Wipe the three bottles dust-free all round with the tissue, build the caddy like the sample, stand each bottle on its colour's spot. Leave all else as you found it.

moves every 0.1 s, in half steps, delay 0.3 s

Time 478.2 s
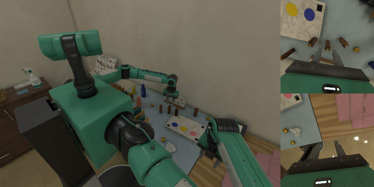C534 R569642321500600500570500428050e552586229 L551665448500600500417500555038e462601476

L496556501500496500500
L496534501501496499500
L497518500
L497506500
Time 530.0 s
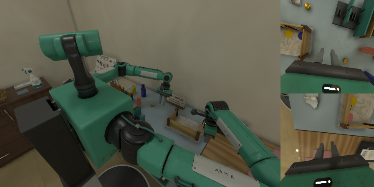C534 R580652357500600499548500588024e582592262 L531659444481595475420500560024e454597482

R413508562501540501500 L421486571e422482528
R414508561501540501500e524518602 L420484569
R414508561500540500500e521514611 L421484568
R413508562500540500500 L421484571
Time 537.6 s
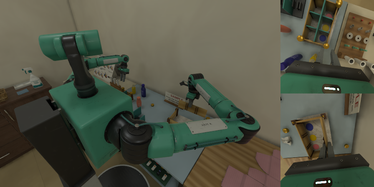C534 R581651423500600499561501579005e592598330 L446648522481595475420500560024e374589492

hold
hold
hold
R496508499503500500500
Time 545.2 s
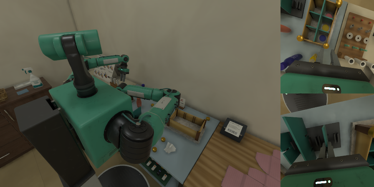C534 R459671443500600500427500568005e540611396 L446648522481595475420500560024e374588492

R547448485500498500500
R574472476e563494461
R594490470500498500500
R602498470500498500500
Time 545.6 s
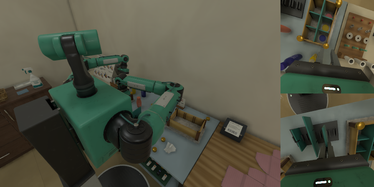C534 R462653442500600500427500568005e543601397 L445648522481595475420500560024e374588492

R601498472500498500500
R599500470500498500500
R599500470500496500500
R601498469
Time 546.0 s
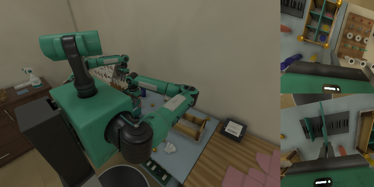C534 R483651436499600501426499567005e559600386 L446648522481595475420500560024e374589492

R601498469500498497500
R601498469500498497500
R599498470
R599498470500498500500
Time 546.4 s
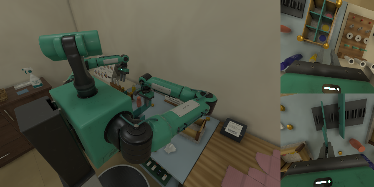C534 R505651430499600501424499565005e574599370 L446648522481595475420500560024e374589492

R601500469
R601500469500498500500
R602498470500496500500
R601498472
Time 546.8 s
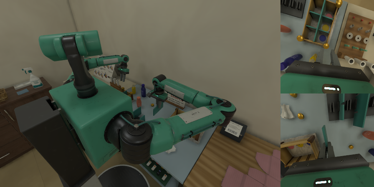C534 R528651424500600501423499564005e584598352 L446648522481595475420500560024e374589492

R599500470
R592500472500498497500
R580498476
R555502482
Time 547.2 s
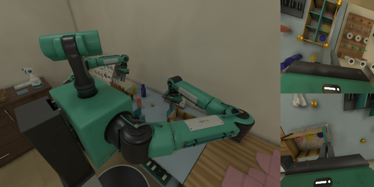C534 R550651418499600501422499562005e591598335 L446648522481595475420500560024e374589492

R533508488500500500500
R514512495
R504510499
R500506497
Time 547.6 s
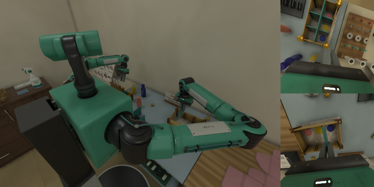C534 R565652414500600501421499562005e593597324 L446648522481595475420500560024e374589492

hold
hold
hold
R499500499
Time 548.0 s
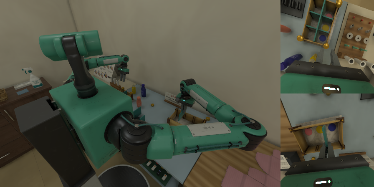C534 R567654414500600501421500562005e593598323 L446648522481595475420500560024e374589492

hold
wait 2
R499506499499498499500
R500516500
R500522500499500499500
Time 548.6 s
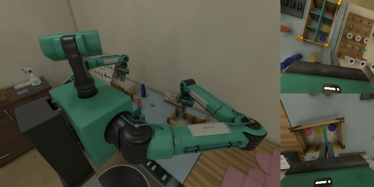C534 R567655414500600500421500562005e593598323 L446648522481595475420500560024e374589492

R499522499
R500522497
R500518497
R500510497
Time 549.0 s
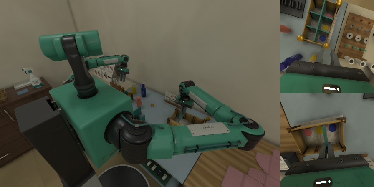C534 R567659414501600499421501561005e592600325 L446648522481595475420500560024e374589492

hold
hold
hold
R500538497
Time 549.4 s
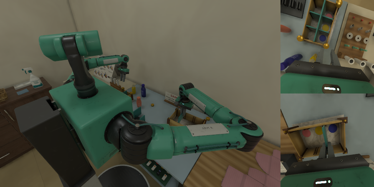C534 R567662414501600499421501561005e592602325 L446648522481595475420500560024e374589492

R500574497
R500568497
R501540499
R500516497
hold
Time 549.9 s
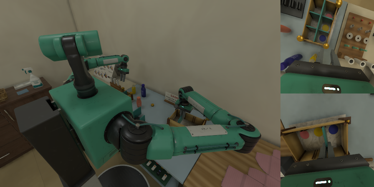C534 R567670414501600499421501561005e592606325 L446648522481595475420500560024e374589492

hold
R500502497
R500502497500500500519
hold
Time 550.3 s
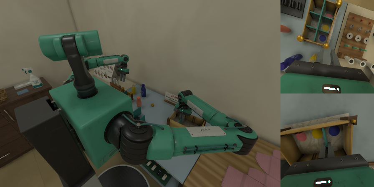C534 R567675415501600499421501561005e591608325 L446648522481595475420500560024e374589492

hold
hold
R500490497
R497458497e503478503
R492426497e506460503
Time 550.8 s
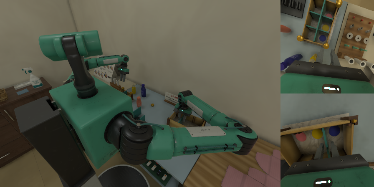C534 R567676414501600499421501561024e591608325 L446648522481595475420500560024e374589492

R470430498500502500500e503472509
R442456498e500486517
R417478500501502501500
R400492500500504500500
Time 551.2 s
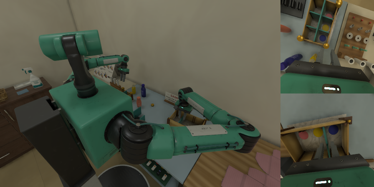C534 R566668414501600499421501561024e592603325 L446648522481595475420500560024e374589492

R394500500500504500500
R393500498
R393498498500504503500
R394498500
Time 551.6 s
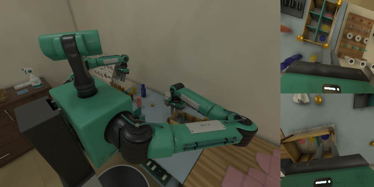C534 R549662415501600500422501563024e591602331 L446648522481595475420500560024e374589492

R395500498501504501500
R395500498
R395500498500502500500
R395500498499504501500
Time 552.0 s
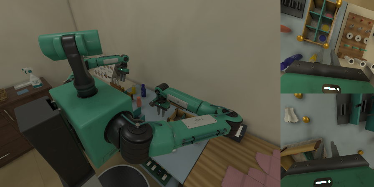C534 R526662415500600500424501565024e587605344 L446648522481595475420500560024e374589492

R397500497
R407506499501502501500
R439520498
R475532497
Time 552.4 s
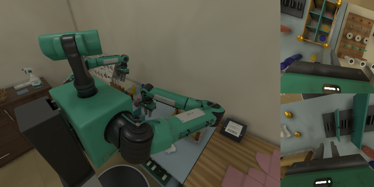C534 R502662415500600500426501567024e578608361 L446648522481595475420500560024e374589492

R494526497
R500512497
R501504499
hold
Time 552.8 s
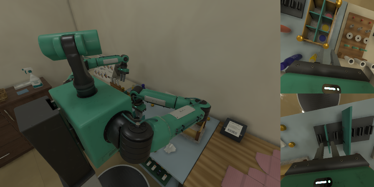C534 R488666415500600500426500568024e571612370 L445648522481595475420500560024e374589492

R500498497
hold
R500498497
R500508497500502500500
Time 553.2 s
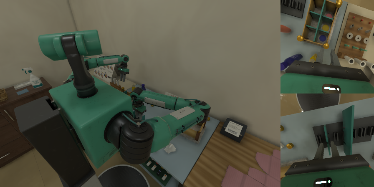C534 R488668415500600500426500568024e570614370 L446648522481595475420500560024e374589492

R500530500
R500542500
R499536499
R501520499
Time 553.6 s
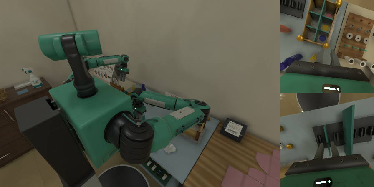C534 R488670415500600500427500568024e570614370 L446648522481595475420500560024e374589492

R500508497
R500502497
hold
hold
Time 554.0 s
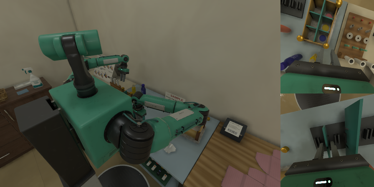C534 R488677415500600500427500568024e570618369 L446648522481595475420500560024e374589492

R500498497500500500476
hold
hold
hold
hold
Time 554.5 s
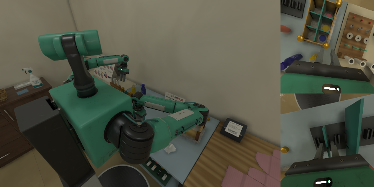C534 R488677415500600500427500568018e570618369 L446648522481595475420500560024e374589492

hold
R500458497
R507422496
R537428492
R568450487500498500500
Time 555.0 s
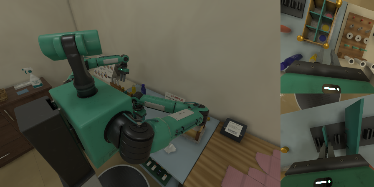C534 R488676415500600500427500568005e570618369 L446648522481595475420500560024e374589492

R591464484
R599472482500498500500
R602476482
R601474483500496497500
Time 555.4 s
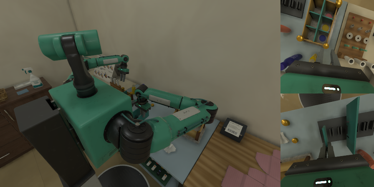C534 R499662414500600500426500568005e576609365 L446648522481595475420500560024e374589492

R602474485
R601474483500498500500
R604474483500498500500
R604474483500496500500
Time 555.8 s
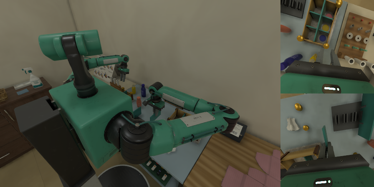C534 R521656411500600500425500566005e586603347 L446648522481595475420500560024e374589492

R602476482
R602476482501498499500
R604474483500498497500
R604474483499498499500
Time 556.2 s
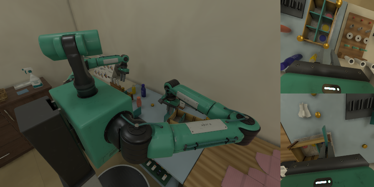C534 R544651408499600500423499564005e592599329 L446648522481595475420500560024e374589492

R601474483500498500500
R594480484501496499500
R567504488
R537528492
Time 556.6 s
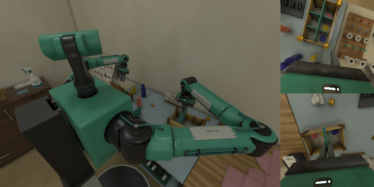C534 R567646405500600500422500563005e594596316 L446648522481595475420500560024e374589492

R516538496
R503536497
R499526499
R499514499e500500506
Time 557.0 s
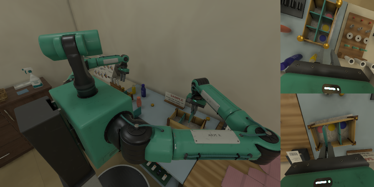C534 R580648403500600500421500562005e594596310 L446648522481595475420500560024e374589492

R499506499
hold
hold
hold
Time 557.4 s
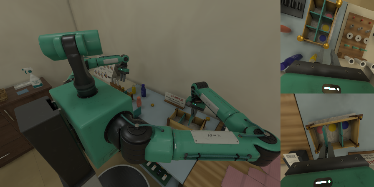C534 R580654403500600500421500562005e594598310 L446648522481595475420500560024e374589492

hold
R499510499499498501500
R499522501497498500500
R499524501
R500520500
R500520497
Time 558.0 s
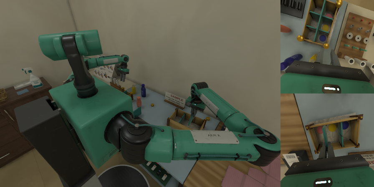C534 R580655403500600500421500562005e594598310 L446648522481595475420500560024e374589492

R500520497
R500512497
R499502499
hold
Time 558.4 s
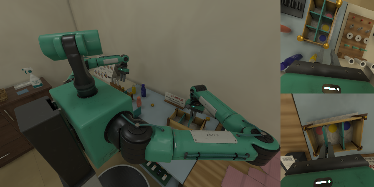C534 R580660404500600499421501561005e593600311 L446648522481595475420500560024e374589492

hold
hold
hold
R500538497
R500574497
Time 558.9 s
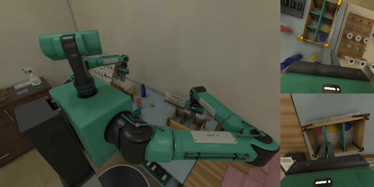C534 R580662404500600499421501561005e593601311 L446648522481595475420500560024e374589492

R500568497
R500540497
R499516496
R497504497
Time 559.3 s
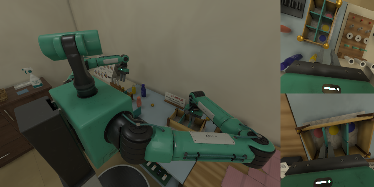C534 R580672403500600499421501561005e593604312 L446648522481595475420500560024e374589492

hold
hold
R500504497500500500519
hold
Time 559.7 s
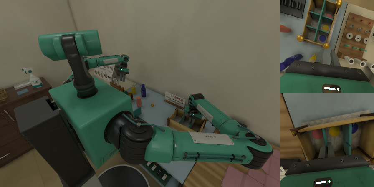C534 R580675403500600499421501561005e592606312 L446648522481595475420500560024e374589492

hold
hold
R497490497
R494460497
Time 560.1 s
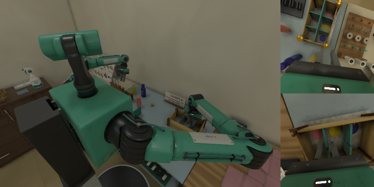C534 R580676403500600498421501561024e592607312 L446648522481595475420500560024e374589492

R487430501
R456440509
R421468516500502500500
R402486520
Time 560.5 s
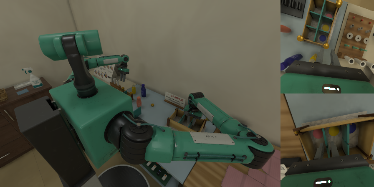C534 R579670403500600499421501561024e593605312 L446648522481595475420500560024e374589492

R395492521501502501500e495502555
R394494520501504501500
R395494521
R395496521
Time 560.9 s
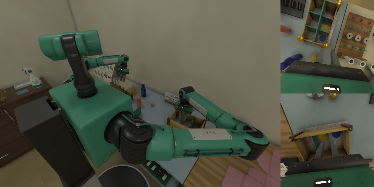C534 R562664407501600499422501562024e593603318 L446648522481595475420500560024e374589492

R395494521500502500500
R394494520501504501500
R394494520
R395494521500502503500
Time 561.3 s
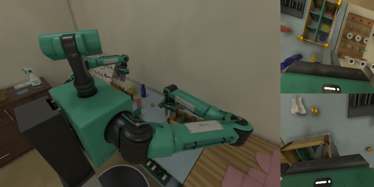C534 R539663412501600499423501564024e590605332 L446648522481595475420500560024e374588492

R395492521499502501500
R395492521500502500500
R395494521501504501500
R396494520
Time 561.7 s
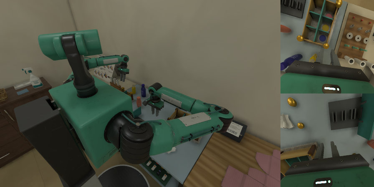C534 R515661417500600499424500565024e584608350 L446648522481595475420500560024e374588492

R396494520500502500500
R395494521500502500500
R399496520501502501500
R423506513501502501500
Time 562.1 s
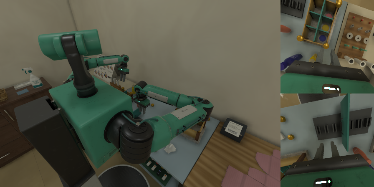C534 R492660422500600499426500567024e572610369 L446648522481595475420500560024e374588492

R456516506
R482514501
R496508499
hold
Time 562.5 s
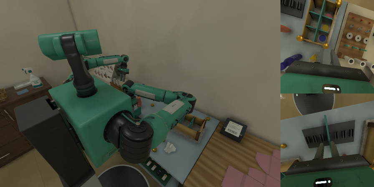C534 R473661426500600499427501568024e557611385 L445648522481595475420500560024e374588492

R500500497
hold
hold
R500524497
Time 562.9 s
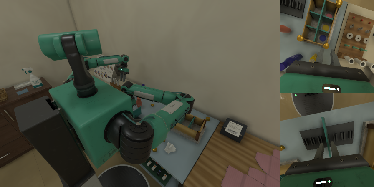C534 R471663427500600500427500568024e555612386 L446648522481595475420500560024e374588492

R501548499501500499500
R501544499
R500528497
R501514496
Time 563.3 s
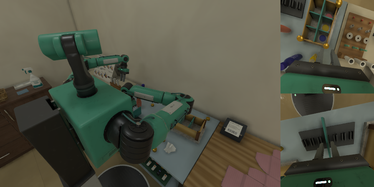C534 R471667427500600500427500568024e555613386 L446648522481595475420500560024e374588492

R500504497
hold
R500498497501500501476
R500498497
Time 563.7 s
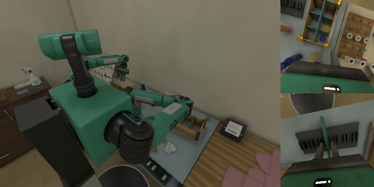C534 R472673427500600500427500568024e555617385 L446648522481595475420500560024e374588492

hold
hold
hold
hold
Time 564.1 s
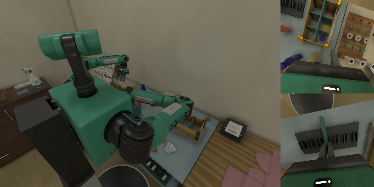C534 R472673427500600500427499568005e555617384 L446648522481595475420500560024e374588492

R500456497
R501416496500502500500
R513410493500506500500
R530426491500512500500
R562452487500526500500
R594478482500540500500
